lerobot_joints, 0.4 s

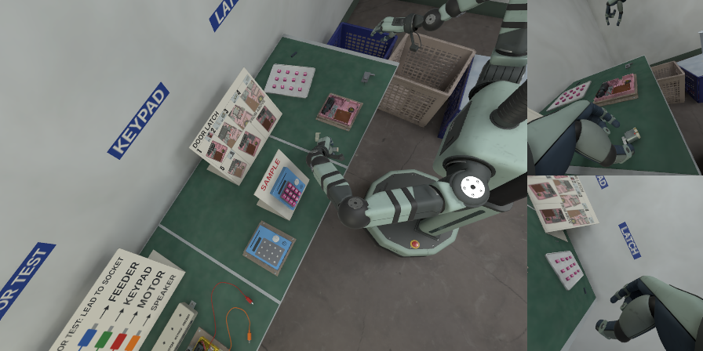R joints 170 22 -30 132 -27 25 -56, 495 -350 233, 49 -15 -86, 86 21 46, 20, tips 12 16 104, 13 62 106, 5 36 62, -9 34 55. L joints 100 44 59 94 22 -30 -78, 482 101 48, -32 -28 -91, -52 85 -8, 20, tips 13 -17 104, 13 -62 105, 5 -36 63, -8 -34 56. Torso joints 659. Base. Camera 321 608 1093, 33 -24 -91, -86 -48 -19
{"right_j1.pos": 169.5, "right_j2.pos": 22.4, "right_j3.pos": -30.2, "right_j4.pos": 131.6, "right_j5.pos": -27.5, "right_j6.pos": 25.0, "right_j7.pos": -56.2, "right_grip.pos": 25, "right_thumb_x.pos": 12.3, "right_thumb_y.pos": 16.2, "right_thumb_z.pos": 104.4, "right_index_x.pos": 12.8, "right_index_y.pos": 61.9, "right_index_z.pos": 105.7, "right_middle_x.pos": 5.5, "right_middle_y.pos": 36.4, "right_middle_z.pos": 62.0, "right_ring_x.pos": -8.6, "right_ring_y.pos": 34.0, "right_ring_z.pos": 55.3, "left_j1.pos": 99.8, "left_j2.pos": 44.2, "left_j3.pos": 59.3, "left_j4.pos": 93.9, "left_j5.pos": 22.3, "left_j6.pos": -30.0, "left_j7.pos": -78.3, "left_grip.pos": 25, "left_thumb_x.pos": 12.6, "left_thumb_y.pos": -16.5, "left_thumb_z.pos": 104.3, "left_index_x.pos": 13.0, "left_index_y.pos": -61.6, "left_index_z.pos": 105.1, "left_middle_x.pos": 4.9, "left_middle_y.pos": -36.2, "left_middle_z.pos": 62.6, "left_ring_x.pos": -8.2, "left_ring_y.pos": -33.8, "left_ring_z.pos": 55.6, "t1.pos": 659.1, "forward.pos": 0.0, "left.pos": 0.0, "turn_left.pos": 0.0}

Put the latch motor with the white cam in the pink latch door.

{"right_j1.pos": 169.6, "right_j2.pos": 22.3, "right_j3.pos": -30.2, "right_j4.pos": 131.7, "right_j5.pos": -27.5, "right_j6.pos": 25.0, "right_j7.pos": -56.1, "right_grip.pos": 25, "right_thumb_x.pos": 12.3, "right_thumb_y.pos": 16.3, "right_thumb_z.pos": 104.4, "right_index_x.pos": 12.8, "right_index_y.pos": 61.7, "right_index_z.pos": 105.7, "right_middle_x.pos": 5.5, "right_middle_y.pos": 36.5, "right_middle_z.pos": 62.1, "right_ring_x.pos": -8.6, "right_ring_y.pos": 34.1, "right_ring_z.pos": 54.8, "left_j1.pos": 98.5, "left_j2.pos": 42.7, "left_j3.pos": 59.2, "left_j4.pos": 92.9, "left_j5.pos": 21.4, "left_j6.pos": -29.7, "left_j7.pos": -78.5, "left_grip.pos": 25, "left_thumb_x.pos": 12.8, "left_thumb_y.pos": -16.4, "left_thumb_z.pos": 104.4, "left_index_x.pos": 12.9, "left_index_y.pos": -61.1, "left_index_z.pos": 105.1, "left_middle_x.pos": 4.8, "left_middle_y.pos": -36.3, "left_middle_z.pos": 62.8, "left_ring_x.pos": -8.2, "left_ring_y.pos": -33.8, "left_ring_z.pos": 55.7, "t1.pos": 659.1, "forward.pos": 0.0, "left.pos": 0.1, "turn_left.pos": 0.0}
